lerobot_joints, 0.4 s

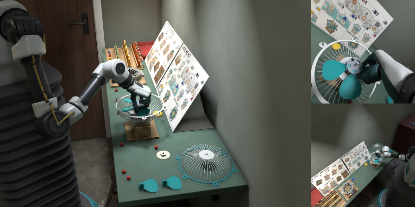R joints -10 27 128 5 -87 42, 380 -348 142, 0 3 -100, 88 -47 -2, 9, tips 15 30 124, 15 62 125, 7 45 63, -10 43 56, -22 42 51. Torso joints 439. Base. Camera -338 -1302 848, 55 67 -50, 77 -64 -1
{"j1.pos": -9.8, "j2.pos": 27.3, "j3.pos": 128.5, "j4.pos": 5.2, "j5.pos": -86.6, "j6.pos": 41.9, "grip.pos": 9, "thumb_x.pos": 15.0, "thumb_y.pos": 30.0, "thumb_z.pos": 124.0, "index_x.pos": 15.3, "index_y.pos": 62.5, "index_z.pos": 125.0, "middle_x.pos": 6.8, "middle_y.pos": 45.2, "middle_z.pos": 62.7, "ring_x.pos": -10.1, "ring_y.pos": 43.3, "ring_z.pos": 55.5, "little_x.pos": -21.9, "little_y.pos": 41.7, "little_z.pos": 51.2, "t1.pos": 438.7, "forward.pos": 0.0, "left.pos": 0.0, "turn_left.pos": 0.0}

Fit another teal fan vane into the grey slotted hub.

{"j1.pos": -8.4, "j2.pos": 31.3, "j3.pos": 130.5, "j4.pos": 9.3, "j5.pos": -89.5, "j6.pos": 42.5, "grip.pos": 17, "thumb_x.pos": 15.1, "thumb_y.pos": 25.5, "thumb_z.pos": 124.2, "index_x.pos": 15.2, "index_y.pos": 67.1, "index_z.pos": 125.3, "middle_x.pos": 6.7, "middle_y.pos": 44.9, "middle_z.pos": 62.7, "ring_x.pos": -10.4, "ring_y.pos": 42.8, "ring_z.pos": 55.6, "little_x.pos": -21.5, "little_y.pos": 41.7, "little_z.pos": 51.2, "t1.pos": 438.7, "forward.pos": 0.1, "left.pos": 0.1, "turn_left.pos": 0.0}
